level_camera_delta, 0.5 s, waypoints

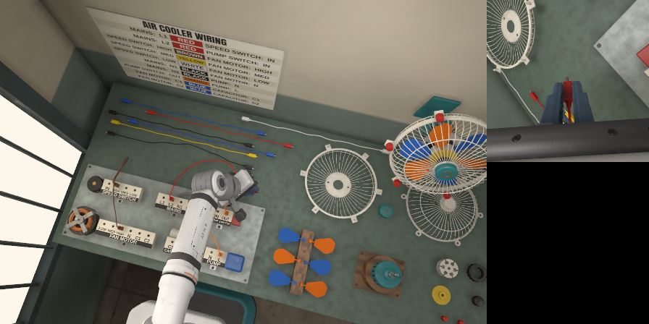R 29 1103 220, 51 86 11, -71 49 -51, 11. Base. Camera 1255, 0 96 27, 100 0 0

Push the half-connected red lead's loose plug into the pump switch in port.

R418496443549529538489
